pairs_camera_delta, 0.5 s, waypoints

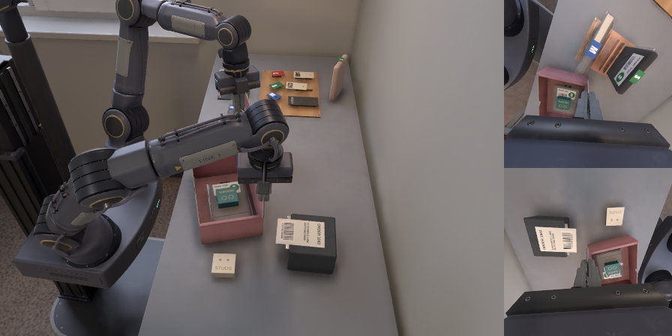R 26 60 927, 0 62 78, -100 2 -1, 2. L -34 -154 1154, 5 80 59, 94 -24 25, 2. Base. Camera 876, 0 -73 -69

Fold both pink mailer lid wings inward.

R: position x=-28 y=-5 z=+7 rotation rx=+0.0 ry=+25.2 rz=+24.3 grip=+1 | L: position x=-22 y=+12 z=-13 rotation rx=-0.1 ry=-25.5 rz=-24.4 grip=+1 | base forward=+0 left=+0 turn_left=+0.0
